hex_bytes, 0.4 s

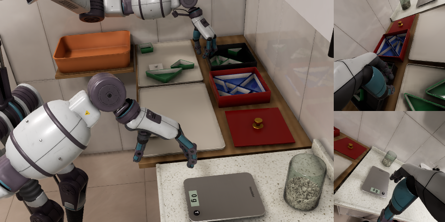R -49 661 717, 0 100 0, 99 0 -10, 119, tips 21 -14 152, 30 130 154, 6 130 154. L 121 773 1546, -9 99 10, -76 -13 64, 18, tips 22 -39 153, 34 -77 154, 9 -77 154. Base. Camera 864, -4 58 81, 100 6 0

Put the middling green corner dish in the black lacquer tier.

8008008008008008000008008008008008008008008008009A09B18D287776EDE6D93800800800800800800800800800800800800
